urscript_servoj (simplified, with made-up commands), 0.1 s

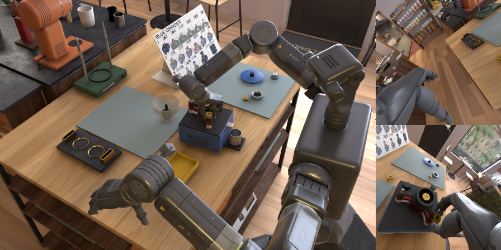R joints 119 14 -124 86 114 -104 170, 454 -153 190, 0 0 -100, -36 -93 0, 28, tips 15 25 124, 24 69 125, 6 68 125, -10 40 66, -22 39 60. L joints 11 109 18 94 106 -78 10, 398 487 408, 0 0 -100, -100 0 0, 96, tips 15 12 123, 21 -106 124, 4 -106 125, -13 -107 122, -28 -104 102. Torso joints 296. Base. Camera 27 858 1142, 34 -65 -68, -90 -44 -2
right: servoj([2.0775, 0.2387, -2.1667, 1.5023, 1.9844, -1.8142, 2.9670])
right: rq_move(180)
right: set_thumb([0.015, 0.025, 0.124])
right: set_index([0.024, 0.069, 0.125])
right: set_middle([0.006, 0.068, 0.125])
right: set_ring([-0.010, 0.040, 0.066])
right: set_little([-0.022, 0.039, 0.060])
left: servoj([0.1911, 1.9080, 0.3211, 1.6345, 1.8573, -1.3630, 0.1668])
left: rq_move(0)
left: set_thumb([0.015, 0.012, 0.123])
left: set_index([0.021, -0.106, 0.124])
left: set_middle([0.004, -0.106, 0.125])
left: set_ring([-0.013, -0.107, 0.122])
left: set_little([-0.028, -0.104, 0.102])
set_torso([0.296])
set_base([0.000, 0.000, 0.0000])

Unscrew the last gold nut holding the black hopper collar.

right: servoj([2.0768, 0.2394, -2.1670, 1.5050, 1.9803, -1.8122, 2.9626])
right: rq_move(194)
right: set_thumb([0.015, 0.029, 0.124])
right: set_index([0.024, 0.064, 0.125])
right: set_middle([0.006, 0.064, 0.125])
right: set_little([-0.022, 0.039, 0.059])
set_base([0.000, 0.000, 0.0001])
